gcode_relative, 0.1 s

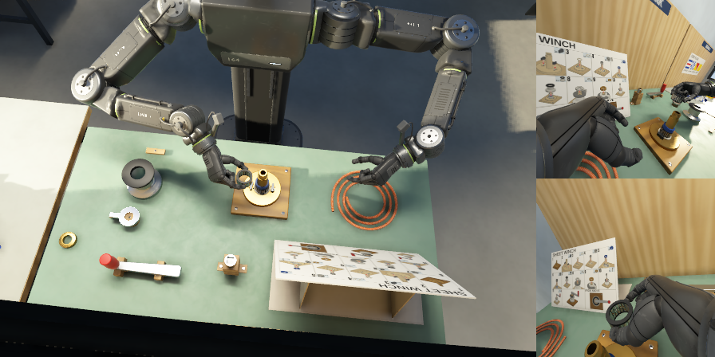R 454 1 955, 2 82 -57, 100 -3 0, 24, tips 12 13 104, 13 63 105, 6 38 56, -9 35 49, -18 34 45. L 398 292 950, -21 -80 -57, -97 26 -1, 25, tips 13 -13 105, 13 -65 106, 6 -37 62, -8 -34 55, -18 -33 50. Camera 840 64 1819, -41 0 -91, -9 100 4

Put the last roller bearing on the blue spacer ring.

T1 G91 G1 X-8.7 Y10.7 Z-0.1 A-0.1 B0.0 C3.8 S8.7
T2 G91 G1 X0.0 Y0.0 Z0.0 A0.0 B0.0 C0.0 S25.5
